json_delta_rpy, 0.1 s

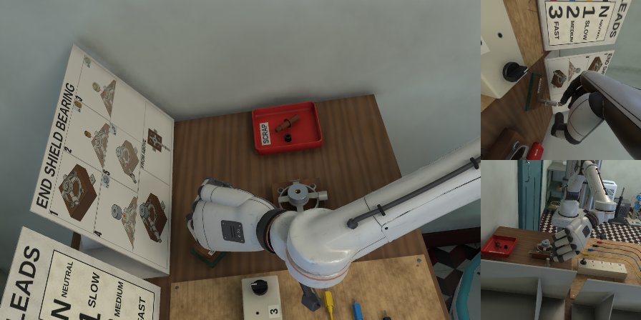R 854 49 100, 13 -81 -57, 99 14 2, 12, tips 24 43 154, 25 91 157, 9 62 105, -14 57 94, -31 55 84. Base. Camera 686 548 835, 16 -63 -76, -99 -9 -14

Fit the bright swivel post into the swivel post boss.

{"arm": {"position": {"x": 3.3, "y": 1.6, "z": -7.0}, "rotation": {"roll": 0.0, "pitch": 0.1, "yaw": 0.6}}}
